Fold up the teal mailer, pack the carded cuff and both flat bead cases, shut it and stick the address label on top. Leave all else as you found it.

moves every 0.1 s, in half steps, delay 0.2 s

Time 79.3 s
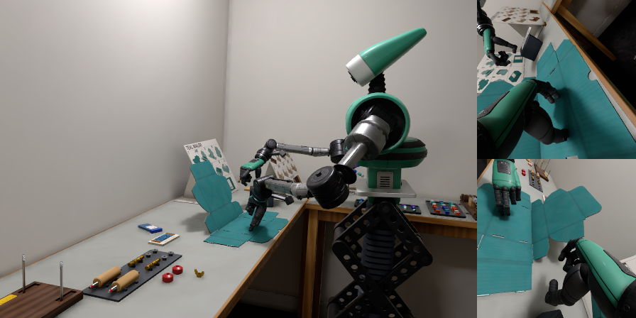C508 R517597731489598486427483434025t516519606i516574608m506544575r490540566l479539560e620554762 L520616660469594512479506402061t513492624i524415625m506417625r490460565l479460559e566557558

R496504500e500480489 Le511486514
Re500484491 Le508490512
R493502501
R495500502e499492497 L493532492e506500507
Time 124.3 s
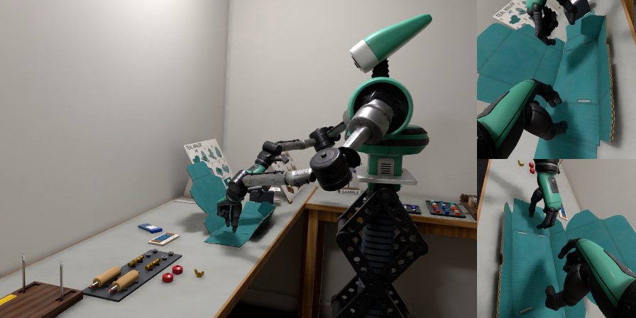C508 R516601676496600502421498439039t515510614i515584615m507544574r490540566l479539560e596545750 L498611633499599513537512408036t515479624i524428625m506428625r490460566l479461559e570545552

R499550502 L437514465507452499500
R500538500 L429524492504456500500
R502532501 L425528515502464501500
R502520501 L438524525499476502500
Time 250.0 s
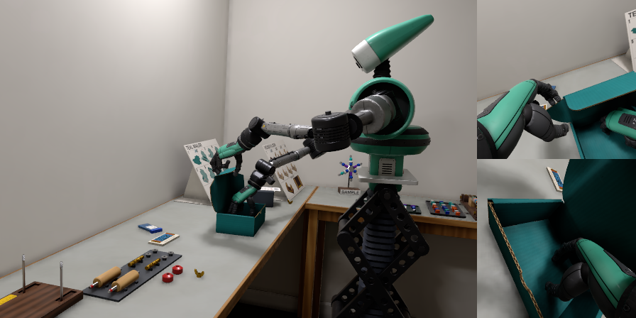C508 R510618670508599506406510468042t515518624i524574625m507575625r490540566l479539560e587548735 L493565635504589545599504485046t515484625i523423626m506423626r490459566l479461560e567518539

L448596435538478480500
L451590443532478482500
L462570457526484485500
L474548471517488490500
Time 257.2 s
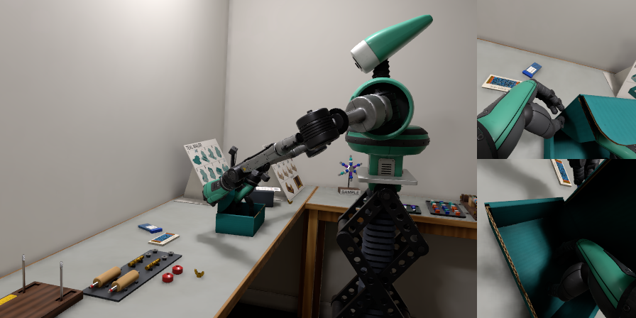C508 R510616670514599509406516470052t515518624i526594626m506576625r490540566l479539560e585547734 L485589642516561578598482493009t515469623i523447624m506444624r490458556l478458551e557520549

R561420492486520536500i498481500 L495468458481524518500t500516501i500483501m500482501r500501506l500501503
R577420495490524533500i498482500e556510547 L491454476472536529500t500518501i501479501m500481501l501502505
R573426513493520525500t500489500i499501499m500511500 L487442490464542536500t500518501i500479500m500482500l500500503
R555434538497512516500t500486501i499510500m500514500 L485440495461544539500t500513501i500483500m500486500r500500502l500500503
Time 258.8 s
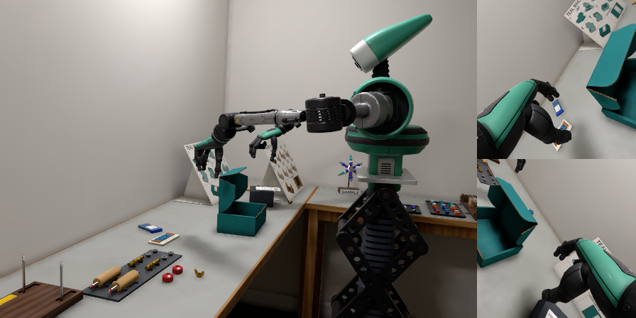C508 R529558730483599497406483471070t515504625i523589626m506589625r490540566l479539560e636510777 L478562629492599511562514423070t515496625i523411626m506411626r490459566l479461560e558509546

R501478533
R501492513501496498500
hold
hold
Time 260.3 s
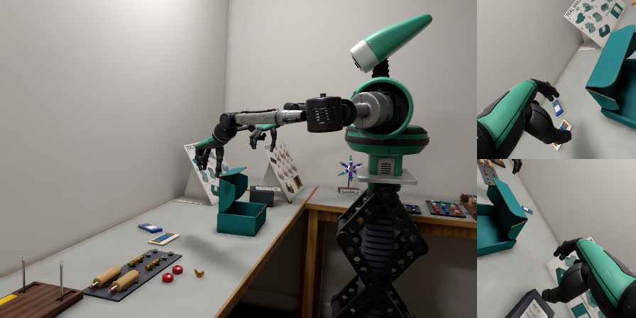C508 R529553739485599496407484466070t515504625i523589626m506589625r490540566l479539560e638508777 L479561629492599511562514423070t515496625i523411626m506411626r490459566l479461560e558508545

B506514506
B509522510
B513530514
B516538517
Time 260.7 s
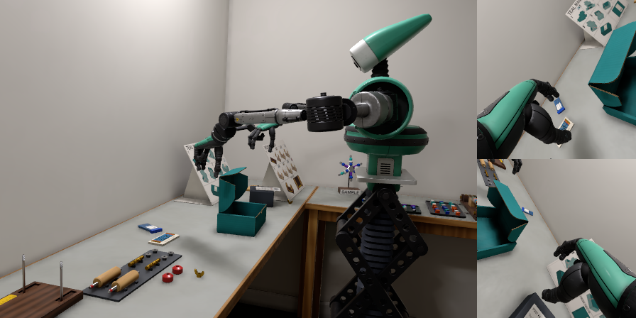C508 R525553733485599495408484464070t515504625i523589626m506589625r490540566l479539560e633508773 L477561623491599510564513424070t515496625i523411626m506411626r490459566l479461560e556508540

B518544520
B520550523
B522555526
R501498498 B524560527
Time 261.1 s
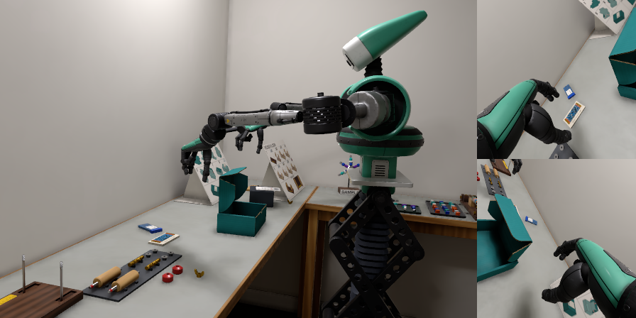C508 R509553711485599494410484459070t515504625i523589626m506589625r490540566l479539560e615508757 L467561598491599510568513428070t515496625i523411626m506411626r490459566l479461560e552508521

B525564529
B527567530
B527569531
B528569532
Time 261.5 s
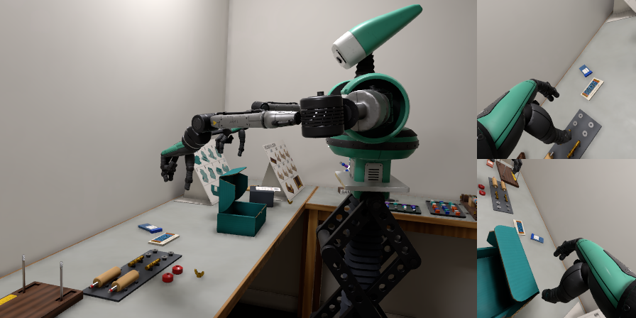C508 R489553678486599493414484452070t515504625i523589626m506589625r490540566l479539560e591508733 L456561562490599509573514434070t515496625i523411626m506411626r490459566l479461560e547508492

B527569532
B527568531
B526567530
B526564529
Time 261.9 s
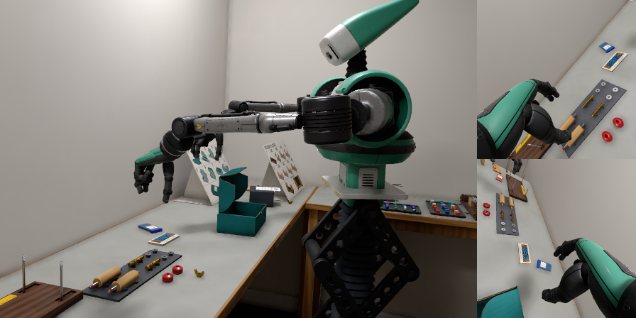C508 R470553640487599492418484444070t515504625i523589626m506589625r490540566l479539560e567508704 L448561521489599508579514440070t515496625i523411626m506411626r490459566l479461560e545508459

B524560528
B523555525
B520550523
B518544520
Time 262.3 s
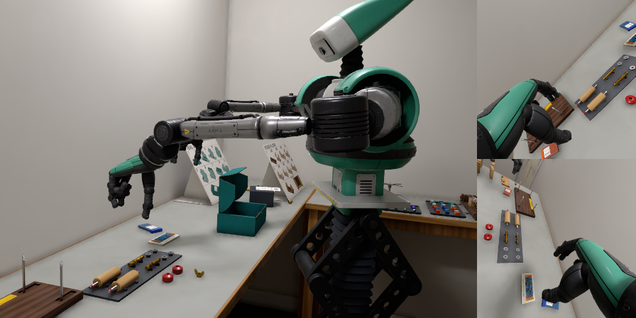C508 R456553604487599491423485438070t515504625i523589626m506589625r490540566l479539560e547508676 L443562484489599508584514447070t515496625i523411626m506411626r490459566l479461560e545508431

B515538518
B513530514
B510523510
B507515507
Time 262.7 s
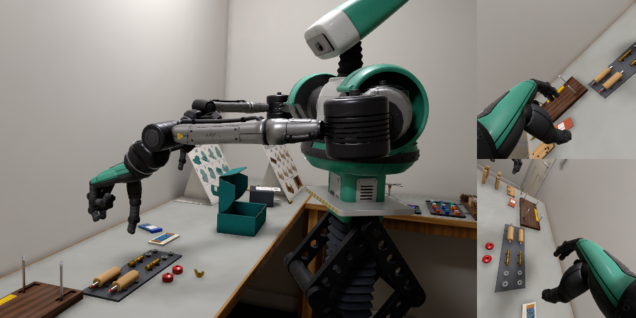C508 R449553581488599491426485434070t515504625i523589626m506589625r490540566l479539560e536508658 L442561460488599507586514451070t515496625i523411626m506411626r490459566l479461560e546508413

hold
hold
hold
hold
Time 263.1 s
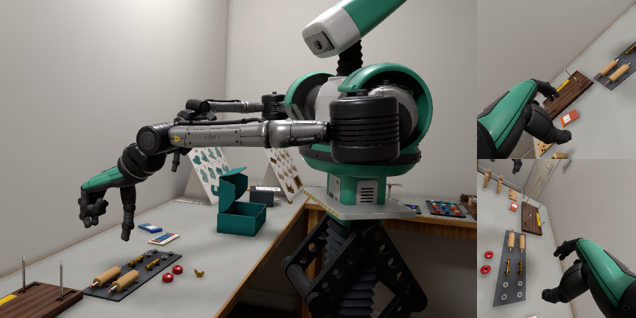C508 R447553576488599491427485433070t515504625i523589626m506589625r490540566l479539560e533508653 L442561455488599507587514453070t515496625i523411626m506411626r490459566l479461560e547509408

hold
hold
hold
hold
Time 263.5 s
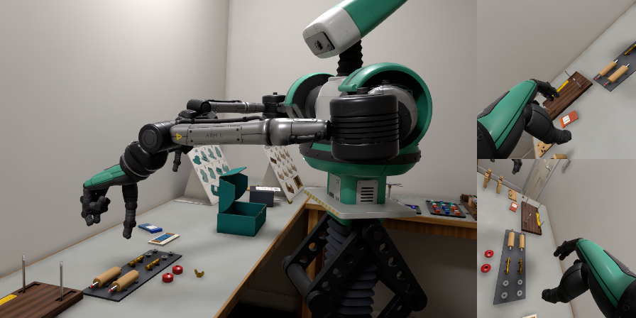C508 R447553576488599490427484433070t515504625i523589626m506589625r490540566l479539560e533508653 L442561456488599507587514452070t515496625i523411626m506411626r490459566l479461560e547508408

hold
hold
R500508500e500510500 L500508500e500522500
R499522497e498526499 L500524500e502552501
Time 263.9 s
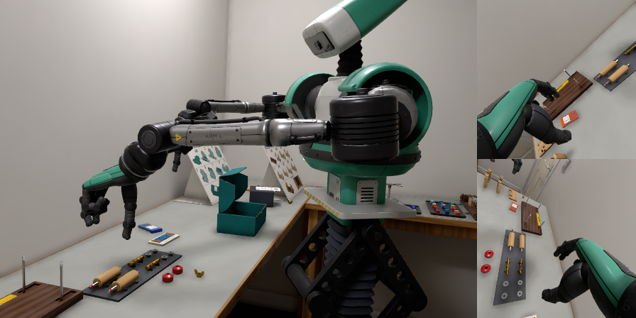C508 R447553576488599490427484433070t515504625i523589626m506589625r490540566l479539560e533508653 L442561456488599507587514452070t515496625i523411626m506411626r490459566l479461560e547508408

R501540498e498542499 L500544500e502578501
R500552500e497550501 L499552502e501588503
R499556502e497550501 L499556502e499586502
R500550500500500500500e497548501 L499550502e499578502
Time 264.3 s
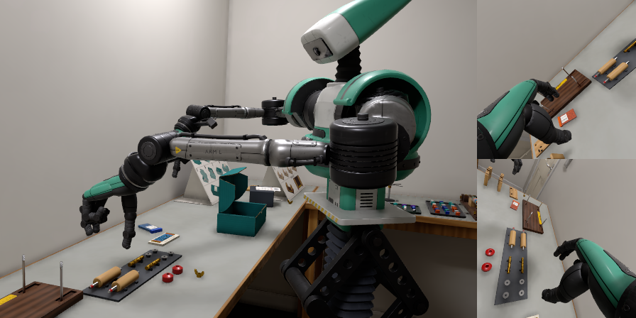C508 R447561576488599490427485433070t515504625i523589626m506589625r490540566l479539560e533515653 L442569456488599507587514453070t515496625i523411626m506411626r490459566l479461560e547522409

R500542500e497542501 L500542500500500500500e497570501
R500540500e497540501 L502540501e497568501
R500536500e497538501 L502538501e497570501
R502530501e499534502 L499530502e497570503
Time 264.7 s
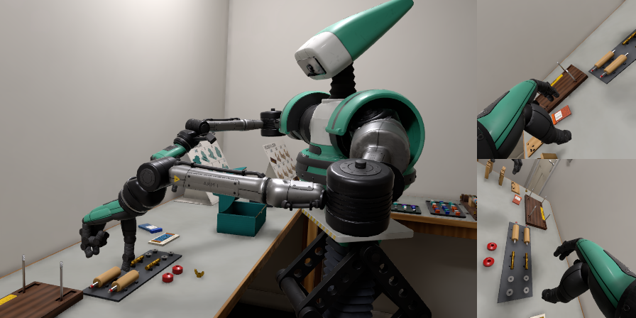C508 R447571576488599490427484433070t515504625i523589626m506589625r490540566l479539560e533524654 L442579456488599507587514453070t515496625i523411626m506411626r490459566l479461560e547537409

Re501522503 L499512502500502500500e497556503
Le498528504
hold
hold
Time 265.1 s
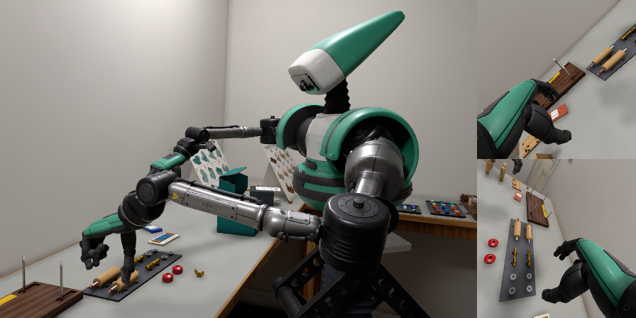C508 R447575576488599490427485433070t515504625i523589626m506589625r490540566l479539560e533529654 L442583456488599507587514452070t515496625i523411626m506411626r490459566l479461560e547549409

hold
R493508515501498498500 L487512499498500499500t500501500m500501500
R486516531503498497500 L474522495497500497500t500497500i500503500m500504500
R477526556504498495500 L455534493496500494500
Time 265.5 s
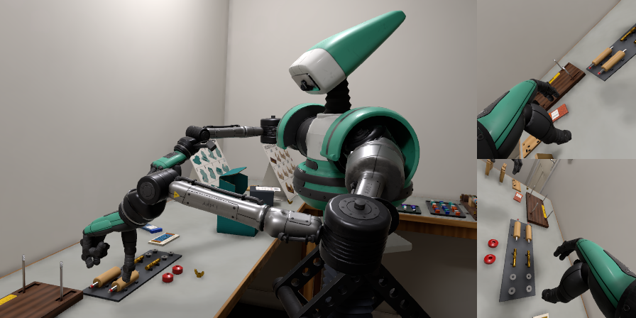C508 R447575577488599490427485433070t515504625i523589626m506589625r490540566l479539560e533528654 L442583455488599507587514452070t515496625i523411626m506411626r490459566l479461560e546549410

R471532575504498495500 L441544491494500493500i500503500
R465540594504498495500 L426556489493500490500t500501500i500499500
R462546606504496495500 L417560485493500490500t500495500i500502500m500503499r500500499l500500499
R459548611504496495500 L421558486493500492500t500499500i500501500m501500500r500501500l501500500
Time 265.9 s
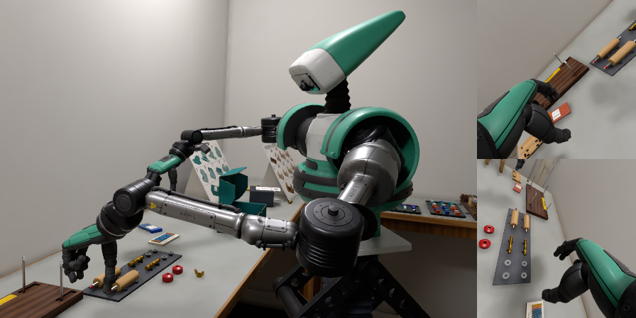C508 R441581592491599493428489431070t515504625i523589626m506589625r490540566l479539560e534527654 L430592454494600504587507452065t515494625i523414626m506415626r490459566l479461560e535552417

R459548611504498495500 L433548488494500495500t500498500m500501500
R458546608504498495500 L451536491495500496500m500499500
R460546609504496495500 L468524494496500498500m500499500
R459546611506496496500 L482512496
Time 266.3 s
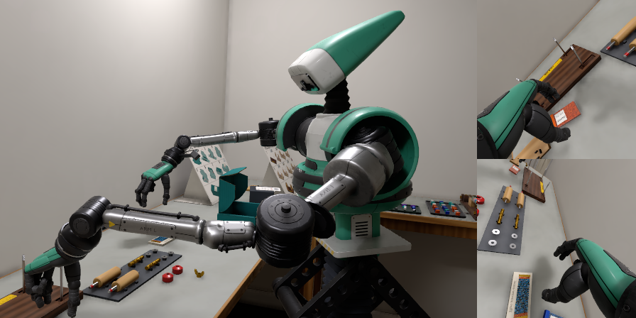C508 R433591614495600495429493430070t515504625i523589626m506589625r490540566l479539560e531533653 L416602452500600501587500451061t515491625i523415626m506416625r490460566l479461560e520553430

R460546609506498496500
R463544597506498496500
R468536582504498495500
R478526560
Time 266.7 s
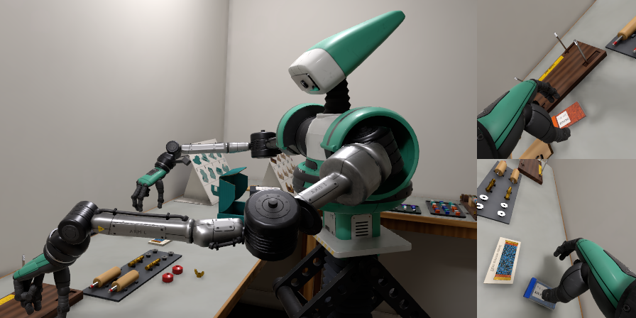C508 R425601636498600498431497428070t515504625i523589626m506589625r490540566l479539560e522544647 L414604451500600500587500451062t515491625i523415626m506415625r490460566l479461560e518553433

R484516541504500500500
R492508523504500500500
hold
hold
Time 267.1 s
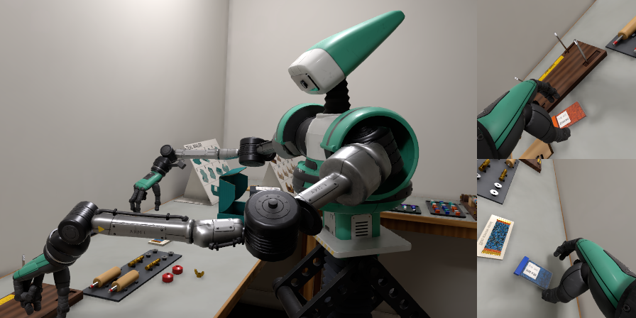C508 R421605646500600499431499427070t515504625i523589626m506589625r490540566l479539560e514548642 L414604451500600500587500451062t515491625i523415626m506415625r490460566l479461560e518553432

hold
hold
hold
L501500498
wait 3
R509516491 L503518503500498500500
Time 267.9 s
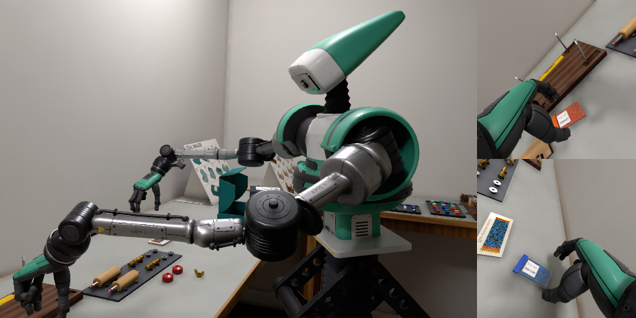C508 R421605646500600500431500428070t515504625i523589626m506589625r490540566l479539560e514547642 L414604451500600500587500451062t515491625i523415626m506415625r490460566l479461560e518553432

R516534483 L506538507
R517550481 L507552508498498499500
R514554484 L504550506500498500500
R509552489 L503548503500498500500
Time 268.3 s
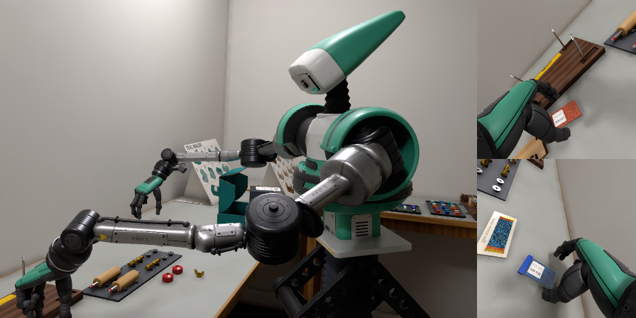C508 R423611643500600500431500428070t515504625i523589626m506589625r490540566l479539560e517549643 L415610452500600499588500452062t515491625i523415626m506415625r490460566l479461560e519556433

R504542495 L500540500
R502524501 L501524498
hold
hold
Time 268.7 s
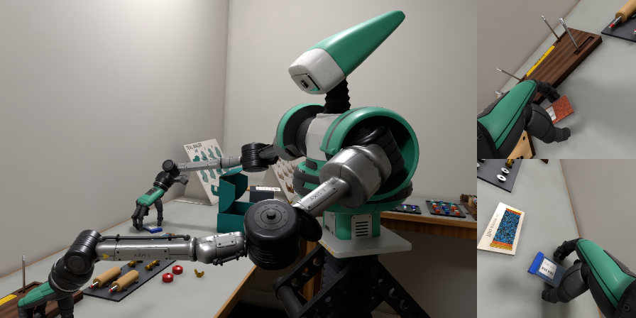C508 R424619642500600500431500428070t515504625i523589626m506589625r490540566l479539560e517553641 L415618452500600500588500453061t515491625i523415626m506415625r490460566l479461560e519558436

Li501500500
R498502499
hold
R500502500
hold
R500504500m500500501
hold
Rt500502500i500499500m500498500l500500499 L502502501
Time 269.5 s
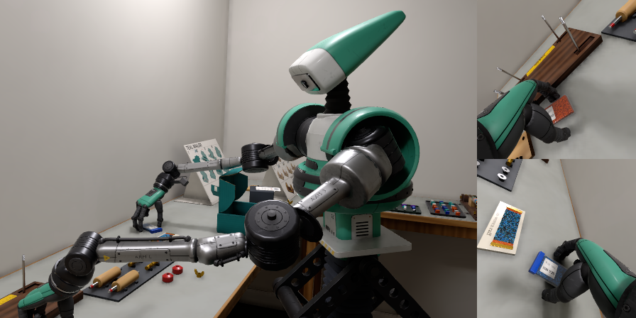C508 R425619642499600500431499428070t515504625i523589626m506589625r490540566l479539560e517553641 L415618452499600500588501453062t515491625i524415626m506414625r490460566l479461560e519558436

Rt501506500i500497500m500496500r500501498l500500498
R500502500t501507500r500500497l501500497 Lt500499500i500502500m500503500
Rt501511500i500495500m500494500r500500497 Lt500497500i500505500m500505500
R500504500t500510500i500494500m500493500r500500497l501501497 Lm500505500
R500504500t500510499i500494499m500493499r500500497 Lt500497500i500505500m500505500
Rt500510499i500493500m500493500r500500497l500500498 Lt499497500i500505500m500505500
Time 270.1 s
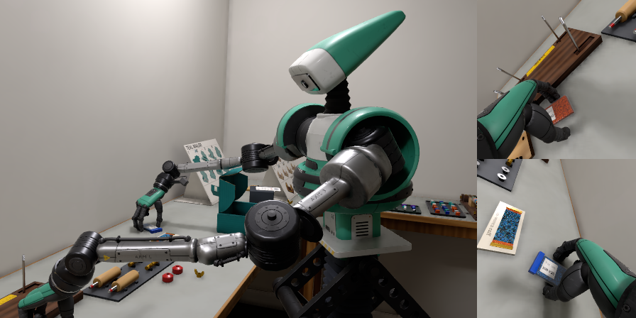C508 R425619642500600500431500428057t516512625i523584626m506583625r490540562l479539556e517553641 L415618452499600500588500453057t516489625i524417625m506418625r490460566l479461560e519558435

R500502500t500510499i500493500m500494500r500500497l500500498 Lt499496500i500505500m500505500
Rt500509499i500493500m500494500l500500498 Li500505500m500505500
Rt500508499i500492499m500492499r500501497l500501498 Lt500496500i500505500m500505500
R500504500t500509498l500501498 Lt500496500i500505500m500505500
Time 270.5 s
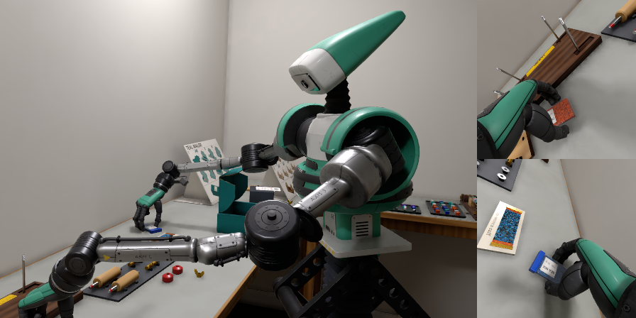C508 R424619642500600500431500428043t516520624i524578625m506577625r490540559l479540553e517553641 L415618452499600500588500453049t515485625i524419626m506424625r490460566l479461560e519558435

Rt500510498m500492498 Lt500500499i500505500m500501500
Rm500493499r499501499l500501499 Li500505500
R502502501 L500504500i500506500
hold
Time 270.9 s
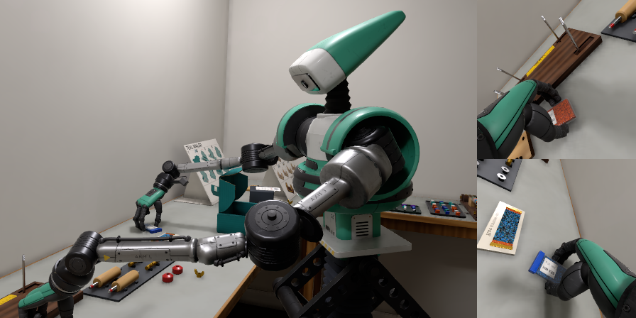C508 R424619642500600500431500428042t515519624i524576625m506576625r490541557l478541551e517553641 L415618452499600500588501453046t515485624i524423626m506426626r490460566l479461560e519558435

Rr500502499 Li499506499
R500504500 L503502499i499507499
hold
Lt500496500i500501500m500502499
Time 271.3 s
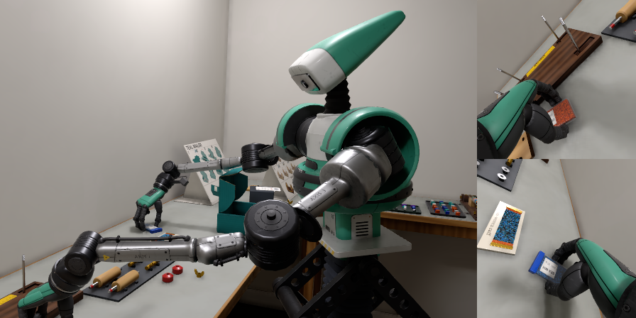C508 R424619642499600500431499428042t515519624i524576625m507576625r490543556l478542551e517553641 L415618452499600500588500453044t515486624i524427625m506426626r490460566l479461560e519558436

L500504500t501491500i500501500m500504499r500499498l500500499
Lt501487499i500504499m500506498r500500497l500500497
R500502500 L500502500t501487499
Lt501487498i499506499m500506498r500500497l501500497
R500504500 Lm500506499r500500497
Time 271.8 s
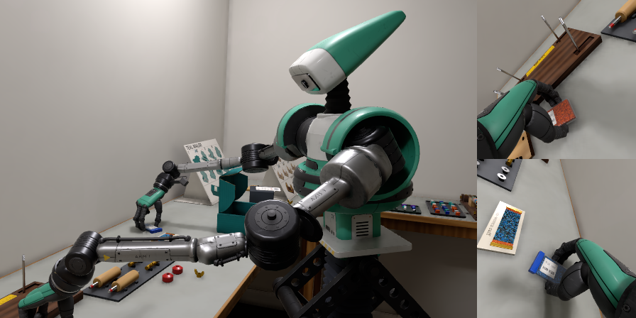C508 R424619642499600500431500428042t515519624i524576625m507576625r490543556l478542551e517553641 L415618452499600500588500453042t515484624i524427625m506427625r491460564l479461558e519558436

Lr500500497l500500498
Lr499500497l500500498
Rt501510499
Lr500499497l500499498
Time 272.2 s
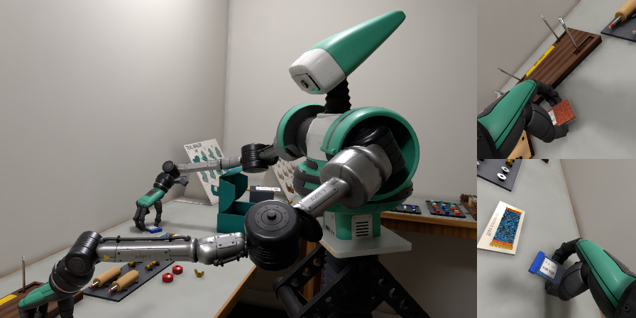C508 R424619642499600500431500428042t515519624i524576625m507576625r490543556l478542551e517553641 L415618452500600500588500453041t515484624i524427625m507427625r491460560l479461555e519558436

hold
R502500501 L500500500
R500484500 L500486500r499499499l500499499
R501462498 L502466501
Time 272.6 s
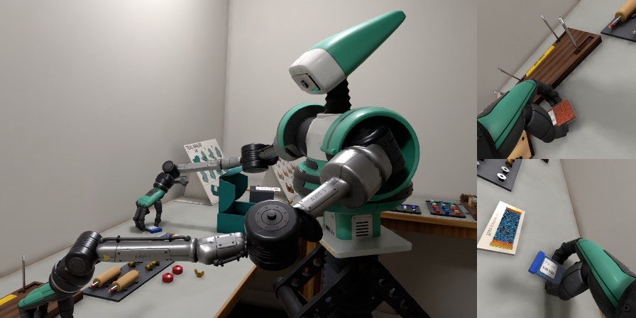C508 R425619642500600500431500428042t515519624i524576625m507576625r490543556l478542551e517553641 L415618452500600500588500453041t515484624i524427625m507427625r491459557l479460552e519558435

R502440490 L514444504500498500500
R507432475499498502500 L530436507500494500500r500498499l500499499
R514434445496498505500 L554440522500480500500
R520442417492500507500 L575448538501466503500
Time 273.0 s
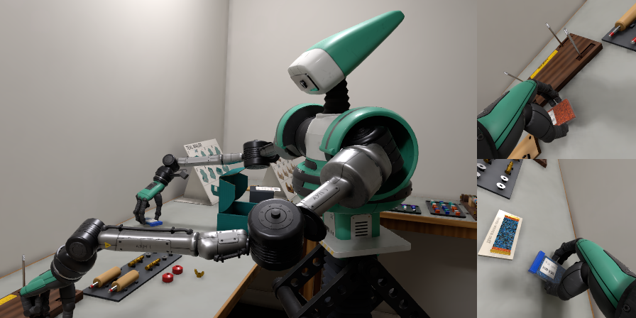C508 R425609640499600500431500427042t516518624i524575625m507575625r490543556l478542551e520549645 L418609453500600499589500455041t515484624i524427625m507427625r490458557l478459551e522557430

R528444394490500507500t501511498 L599460553500450504500
R531438382490500507500 L612470563500440504500
R530436378490498509500 L620484569500434504500
R529436377490498509500 L622494570500432504500
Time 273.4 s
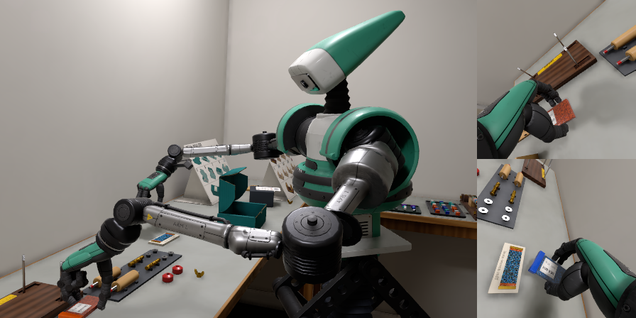C508 R430597620495600495432493427042t516519624i524575625m507575625r490543556l478542551e529540651 L437600462497600498599502486041t515484624i524427625m507427625r490457556l478458551e537557418

R529438375490498507500 L620504569500432504500
R529438377490500507500 L617508567498434504500e499542526
R527442385490500507500 L605514560498440504500e490546537
R523448399491500505500 L587518550498448504500e488546543
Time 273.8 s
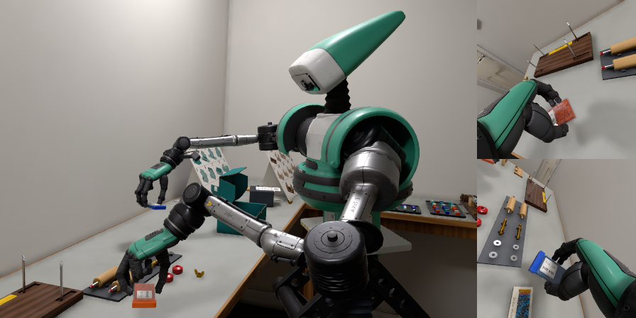C508 R436584594489599489433485427042t516519624i524575625m507575625r490543556l478542551e531534653 L461600475494600497594507533041t515484624i524427625m507427625r490457556l478458551e543564419

R517460422493498506500 L566520538499462502500
R512474448492498507500 L545516527498474499500
R507486475 L524510515
hold
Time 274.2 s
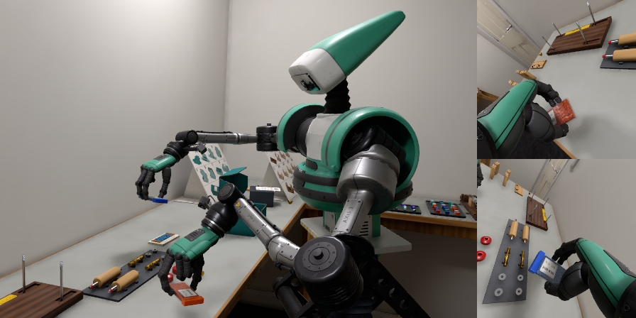C508 R440576577485598484434478428042t516519624i524575625m507575625r490543556l478542551e530536652 L475603483493600495580509559041t515484624i524427625m507427625r490457556l478458551e542572426

R501498498498500499500
R500500500
hold
L500498500
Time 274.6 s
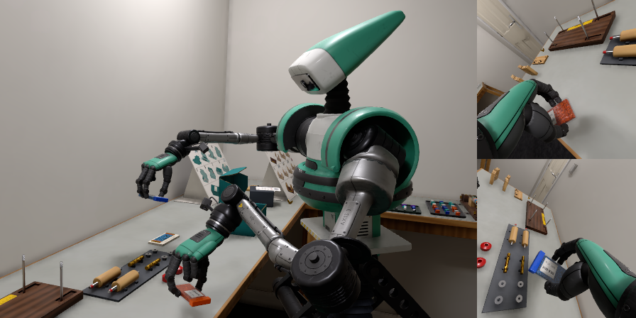C508 R440575576484597482435476428042t516519624i524575625m507575625r490543556l478542551e530536652 L477604483493600494579509560041t515484624i524427625m507427625r490457556l478458551e541572427

R500490500e502488501 L500490500e511508509
R500474500499500502500e503480499 L499474502e525510522
R502454501e505476498 L501456503499500502500e535502533
R504446500e504474495 L502444501e536492536
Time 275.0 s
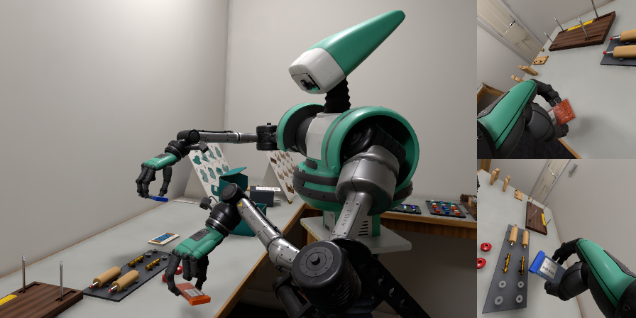C508 R440573576484597482435476428042t516519624i524575625m507575625r490543556l478542551e530534652 L476601483494600494579508560041t515484624i524427625m507427625r490457556l478458551e543574429

R503442499e501474494 L502444501e532488536
R500450500e501476494 L499452502e527484532
R497460501e501476494 L499458502e526480529
R498460499e501476494 L499458502e527480532
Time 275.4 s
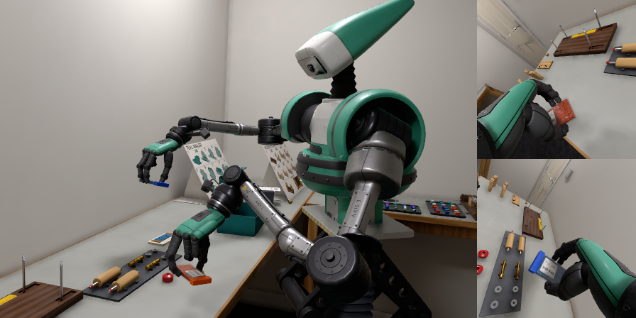C508 R440561576484597482435476428042t516519624i524575625m507575625r490543556l478542551e531528651 L477590483493600494579509560041t515484624i524427625m507427625r490457556l478458551e550571436

R500462500e501476492 L500460500e532482536
R502472501e501478492 L502470501e537484539
Re501492494 Le533498539
R500498500501500498500
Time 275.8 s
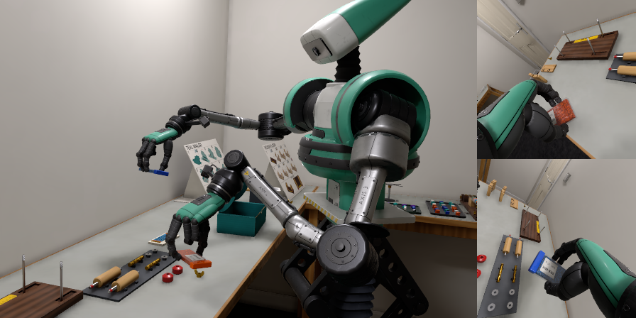C508 R440554576484597482435476428042t516519624i524575625m507575625r490543556l478542551e531523650 L476582483493600494579509561041t515484624i524427625m507427625r490457556l478458551e556567444

R501504498501500498500
Rt499511498m500493498
hold
hold
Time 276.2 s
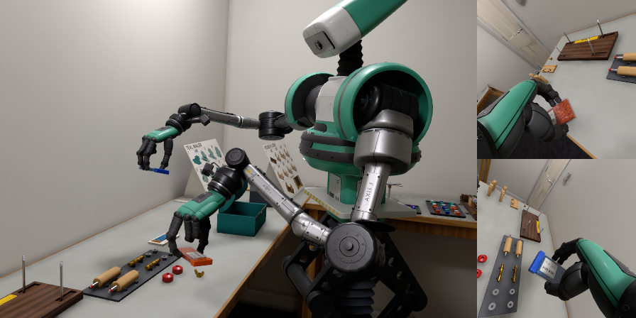C508 R440554576484597482434476428042t516519624i524575625m507575625r490543556l478542551e531524649 L477582483494600494579509561041t515484624i524427625m507427625r490457556l478458551e558568446

B499497496
B498492489
R499498502 B495485479
Lt500488498i500506499m499507498 B493479470
